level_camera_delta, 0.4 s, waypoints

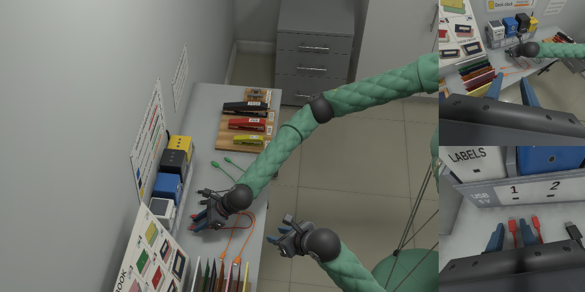R -130 1698 1240, -74 68 -2, -3 0 100, 33. L 123 1412 989, -51 62 59, 76 0 66, 36. Base. Camera 1724, -2 72 69, 100 3 0

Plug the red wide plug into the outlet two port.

R497507500500501500500 L500500500 B500500500
